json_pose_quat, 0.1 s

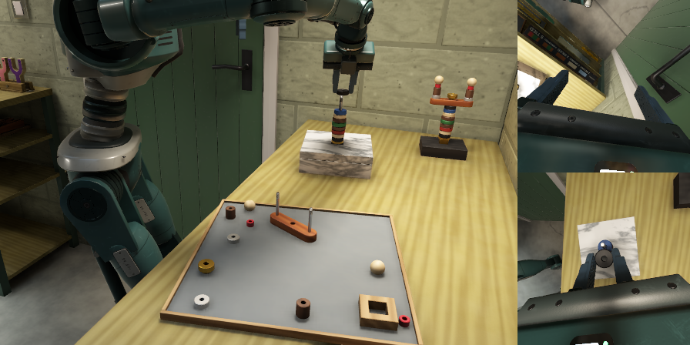R 553 -32 215, 11 49 -87, 97 -23 0, 28. L 330 350 305, 0 0 -100, 0 100 0, 110. Base. Camera 220 -1041 436, 11 91 -40, 99 -12 1
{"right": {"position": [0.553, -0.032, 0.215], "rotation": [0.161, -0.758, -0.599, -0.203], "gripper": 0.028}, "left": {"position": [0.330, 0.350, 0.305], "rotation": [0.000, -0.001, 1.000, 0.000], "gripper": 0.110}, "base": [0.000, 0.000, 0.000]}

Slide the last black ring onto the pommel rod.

{"right": {"position": [0.556, -0.017, 0.213], "gripper": 0.000}}
